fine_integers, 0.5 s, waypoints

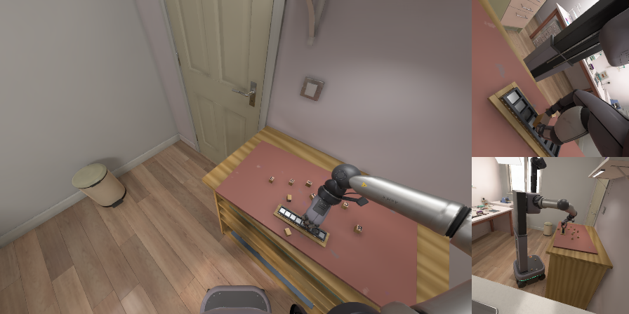R 344 -248 926, 17 6 -98, -78 62 -9, 8, tips 13 24 104, 13 53 105, 5 37 53, -8 36 48. Base. Head 0 48. Camera 129 -2 1488, 67 0 -74, 0 -100 0
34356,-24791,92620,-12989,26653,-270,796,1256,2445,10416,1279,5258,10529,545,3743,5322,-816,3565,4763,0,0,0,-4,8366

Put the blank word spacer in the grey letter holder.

34227,-24652,92624,-12722,26161,-1047,0,1270,3127,10285,1381,4488,10316,543,3752,5325,-814,3526,4757,4,21,0,-4,8370
